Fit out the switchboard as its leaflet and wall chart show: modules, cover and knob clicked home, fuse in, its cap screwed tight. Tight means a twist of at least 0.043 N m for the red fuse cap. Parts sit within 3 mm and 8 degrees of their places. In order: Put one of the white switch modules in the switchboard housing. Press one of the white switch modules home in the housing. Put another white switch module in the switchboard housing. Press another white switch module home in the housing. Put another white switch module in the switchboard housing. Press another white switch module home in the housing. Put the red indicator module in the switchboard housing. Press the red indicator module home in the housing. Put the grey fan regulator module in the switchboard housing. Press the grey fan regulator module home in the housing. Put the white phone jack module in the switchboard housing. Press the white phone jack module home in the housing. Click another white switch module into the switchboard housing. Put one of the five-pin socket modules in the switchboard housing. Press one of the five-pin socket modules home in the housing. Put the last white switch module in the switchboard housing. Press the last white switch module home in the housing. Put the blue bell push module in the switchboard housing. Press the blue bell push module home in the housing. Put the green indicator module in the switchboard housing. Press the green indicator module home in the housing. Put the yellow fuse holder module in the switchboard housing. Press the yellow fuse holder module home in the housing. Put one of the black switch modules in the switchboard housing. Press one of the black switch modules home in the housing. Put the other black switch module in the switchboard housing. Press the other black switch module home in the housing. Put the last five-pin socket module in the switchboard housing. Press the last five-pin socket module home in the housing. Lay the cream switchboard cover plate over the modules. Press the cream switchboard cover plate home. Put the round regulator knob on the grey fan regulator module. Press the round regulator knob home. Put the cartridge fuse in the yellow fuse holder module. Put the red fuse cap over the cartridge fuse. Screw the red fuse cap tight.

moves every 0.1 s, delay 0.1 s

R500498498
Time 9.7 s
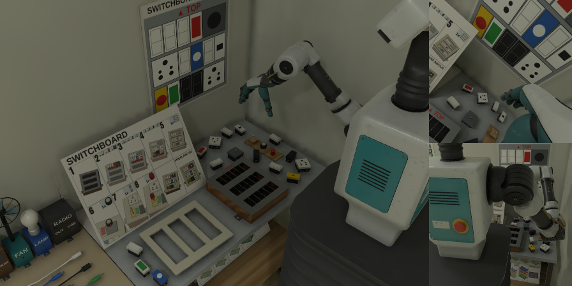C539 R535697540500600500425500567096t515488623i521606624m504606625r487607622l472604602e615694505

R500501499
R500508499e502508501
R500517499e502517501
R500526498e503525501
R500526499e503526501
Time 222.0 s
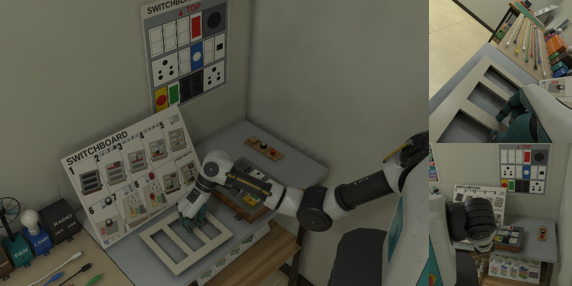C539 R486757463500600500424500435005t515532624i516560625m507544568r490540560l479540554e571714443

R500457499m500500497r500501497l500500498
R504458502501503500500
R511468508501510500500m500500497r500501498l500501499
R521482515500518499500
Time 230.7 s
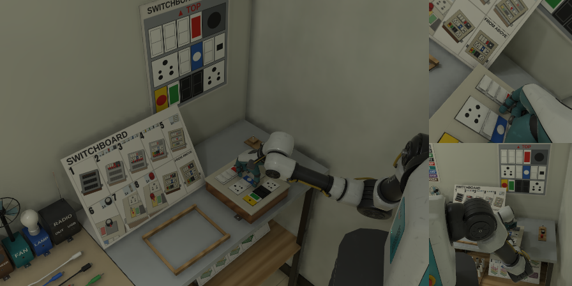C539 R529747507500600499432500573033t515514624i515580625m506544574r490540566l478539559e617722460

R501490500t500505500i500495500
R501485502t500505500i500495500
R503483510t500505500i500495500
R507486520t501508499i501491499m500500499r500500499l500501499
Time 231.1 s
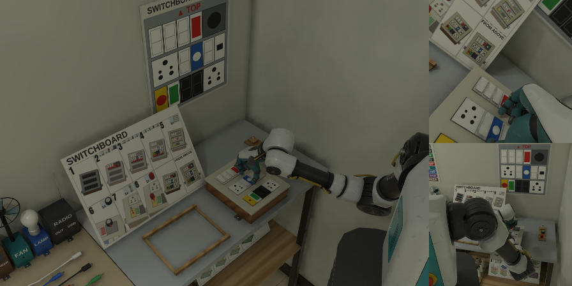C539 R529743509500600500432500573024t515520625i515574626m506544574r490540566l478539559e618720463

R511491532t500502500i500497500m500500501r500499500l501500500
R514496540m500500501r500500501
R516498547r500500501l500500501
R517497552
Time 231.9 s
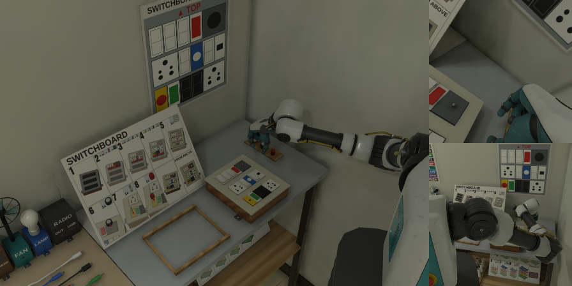C539 R541742544500600499432501573021t515522625i515571626m506544574r490540566l478539560e628700484

R516498548
R515501542
R512511533
R508521524
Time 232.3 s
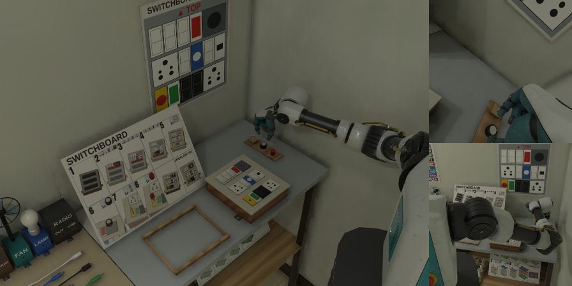C539 R547742563500600499432500573021t515522625i515571626m506544574r490540566l478539560e623695488

R504525512
R501521503
R500513498
hold
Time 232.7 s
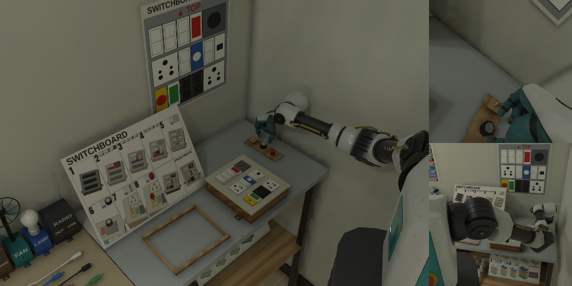C539 R549752568500600499432500573021t515522625i515571626m506544574r490540566l478539560e615697487

hold
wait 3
R501498498
hold
R501497498
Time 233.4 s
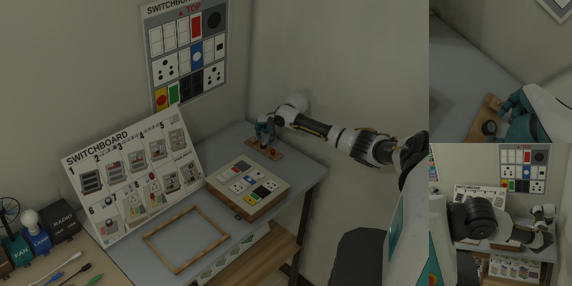C539 R549752568500600500432500573021t515522625i515571626m506544574r490540566l478539560e615698486

hold
hold
hold
R500501499
R499504499
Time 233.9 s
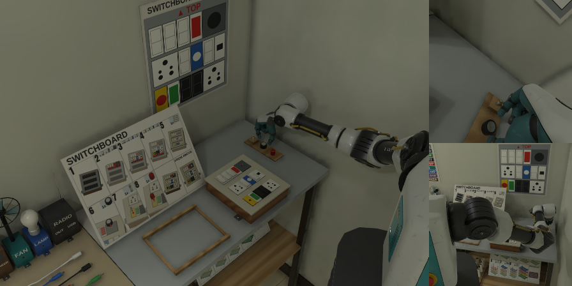C539 R549753568500600500432500573021t515522625i515571626m506544574r490540566l478539560e615698486

R499508499
R500510499
R500510498
R500507498t500507500i500494500
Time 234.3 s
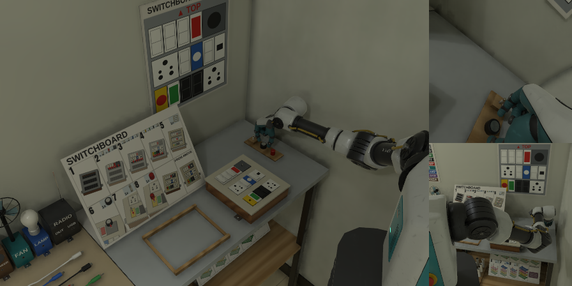C539 R549756568500600500432500573021t515522625i515571626m506544574r490540566l478539560e613699486

R501504499
R501501499t500507500i500493500
Rt500503499i500497499
Rt500507498i501492498m500500498r500500498l501500499
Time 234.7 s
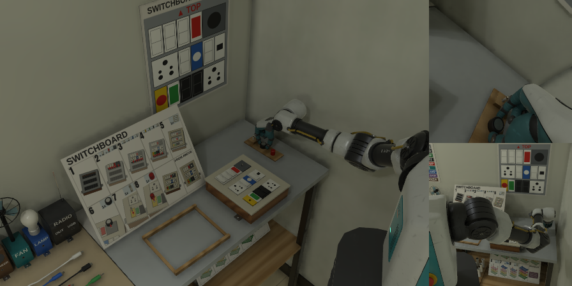C539 R549759568500600500432500573012t515528625i515566626m506544575r490540566l478539560e611700485

Rt501513496i502487496m500500497r500500497l501500497
Rt501515496i502486496m500500497r500500497
Rm500500497r500500497l501500497
Ri502486496m500500497r500500497
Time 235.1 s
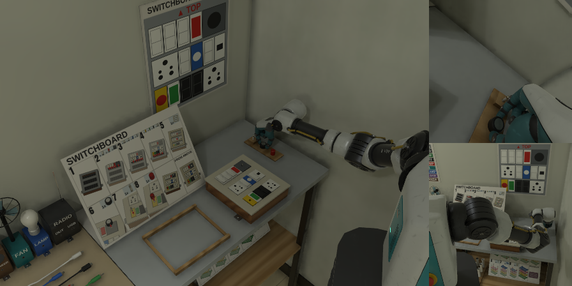C539 R548759568500600500432500573010t515530624i516564625m506544571r490540563l479539557e611700485

Rt502514496m500500497r500500497l501500498
R500492498m500500497r500500497l500500498
R500483498
R500471496500501500500m500500497r500501497l500500498
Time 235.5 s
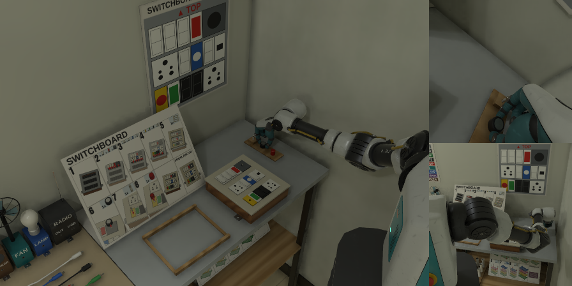C539 R548757568500600500432500573010t515530624i516564625m506544568r490540560l479539554e612700485

R498460491500503500500
R492458482500506500500m500500497l500501498
R486465472500509500500
R481477462500513500500m500501498r499501499l500501499
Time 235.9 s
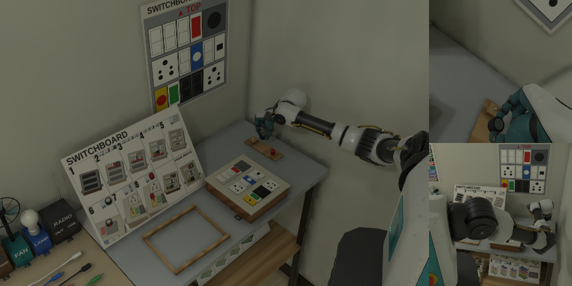C539 R546743564500600500436500577009t515530624i516564625m506544564r490541558l479540552e618697487

R477489455500516500500
R474496451500517500500
R473499450499518500500t503514496r500501499l500501499
R473499451499517500500
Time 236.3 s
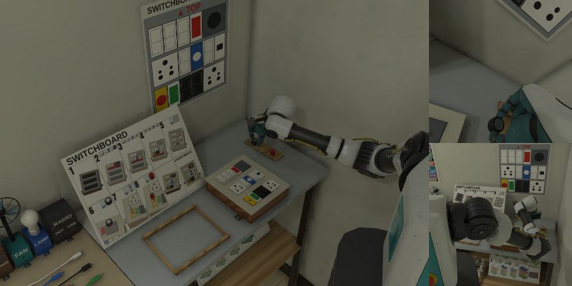C539 R537740546499600501454499589010t515530624i516564625m506545563r490542557l478541552e617704482

R475498455500516499500
R479499461500513499500
R484502470500510500500
R491505481500507500500
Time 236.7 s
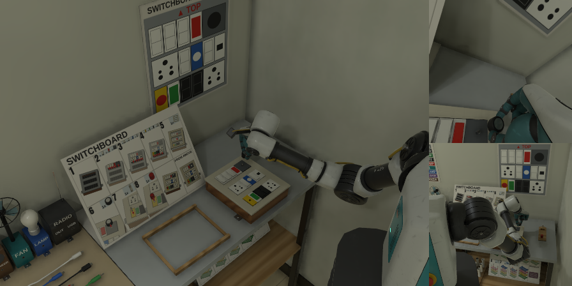C539 R527740529499600500475499597010t516530624i516564625m506545563r490542556l478541551e600716465

R497508491
R500507497
hold
hold
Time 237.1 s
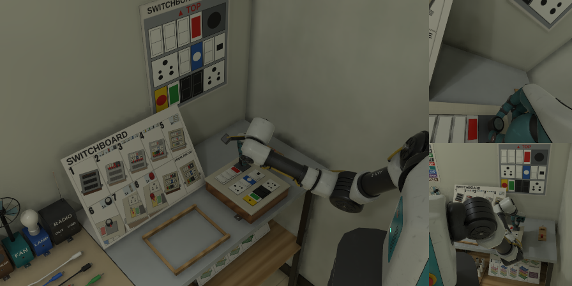C539 R526743527500600500478500598010t516530624i516564625m506545563r490542556l478541551e598718462

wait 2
R500499499
R501501499500499499500
R501503499
R501504499
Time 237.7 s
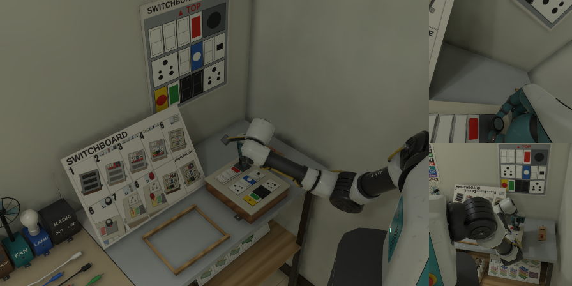C539 R526744527501600500477500597010t516530624i516564625m506545563r490542556l478541551e598718462

R500504498
R500504498
R501503499
R501501499
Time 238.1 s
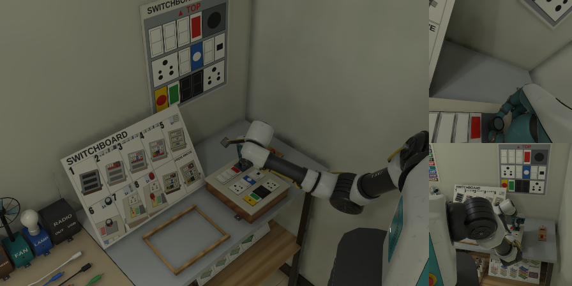C539 R526746527501600500477500597010t516530624i516564625m506545563r490542556l478541551e598718461

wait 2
R500497499t501508498i501491498
Rt500501500i500498500
R500496499t500498500i500502500
R501494499t500496500i500503500
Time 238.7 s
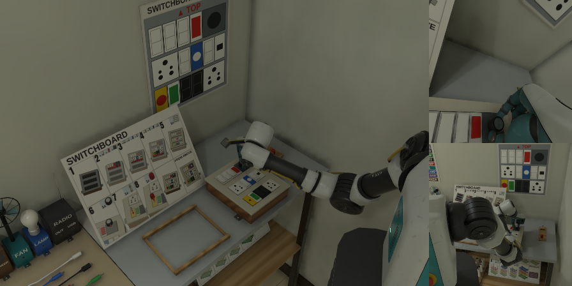C539 R526746527501600500477500597011t516529624i516565626m506545563r490542556l478541551e598718461

R501488499t500494500i500506500m500500502r500499501l500499501
R501483497i500505500m500499505r500497503
R503486488m500498507r500499506l501498505
R506494479499500501500i499500500m500499507r500499505l501499504
